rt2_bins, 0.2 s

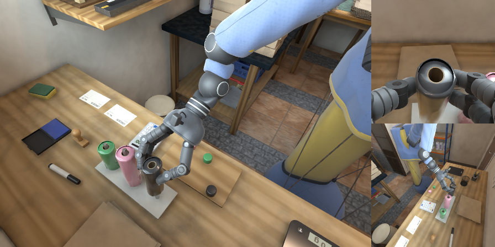R 595 -834 1093, 73 -36 -58, -44 -90 1, 38, tips 0 -30 175, 15 30 177, -15 31 177. Base. Camera 817 -703 1572, -63 -16 -76, -28 96 4

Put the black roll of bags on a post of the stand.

0 128 128 99 128 129 128 215 128 128 128 128 128 128 128 128 128 128 128 128
